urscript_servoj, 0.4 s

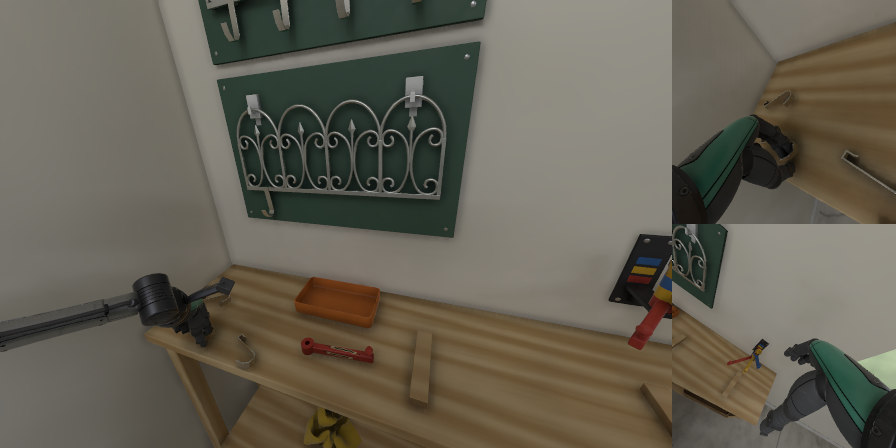R joints -3 129 67 71 -70 105 -163, 419 -349 563, 0 0 -100, 100 0 0, 96, tips 15 -12 123, 21 106 124, 4 106 125, -13 107 122, -28 104 102. L joints 63 96 -70 116 48 -61 81, 456 491 15, 0 -1 -100, -72 -70 1, 13, tips 15 -33 124, 23 -61 125, 7 -61 125, -10 -40 66, -22 -39 59. Torso joints 187. Base. Head 21 14. Camera 178 32 466, 84 34 -41, 34 -94 -7
servoj([-0.0536, 2.2515, 1.1715, 1.2318, -1.2292, 1.8406, -2.8372]) # right
rq_move(0) # right
set_thumb([0.015, -0.012, 0.123]) # right
set_index([0.021, 0.106, 0.124]) # right
set_middle([0.004, 0.106, 0.125]) # right
set_ring([-0.013, 0.107, 0.122]) # right
set_little([-0.028, 0.104, 0.102]) # right
servoj([1.1061, 1.6773, -1.2170, 2.0175, 0.8341, -1.0696, 1.4076]) # left
rq_move(221) # left
set_thumb([0.015, -0.033, 0.124]) # left
set_index([0.023, -0.061, 0.125]) # left
set_middle([0.007, -0.061, 0.125]) # left
set_ring([-0.010, -0.040, 0.066]) # left
set_little([-0.022, -0.039, 0.059]) # left
set_torso([0.187])
set_base([0.000, 0.000, 0.0000])
set_head([0.3580, 0.2426])

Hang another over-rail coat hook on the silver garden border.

servoj([-0.0536, 2.2530, 1.1717, 1.2302, -1.2290, 1.8408, -2.8375]) # right
servoj([1.1058, 1.6762, -1.2170, 2.0147, 0.8390, -1.0697, 1.4032]) # left
rq_move(255) # left
set_thumb([0.015, -0.040, 0.124]) # left
set_index([0.024, -0.052, 0.126]) # left
set_middle([0.007, -0.052, 0.125]) # left
set_ring([-0.010, -0.041, 0.065]) # left
set_little([-0.021, -0.039, 0.059]) # left
set_base([0.000, 0.000, 0.0002])
set_head([0.3580, 0.2410])
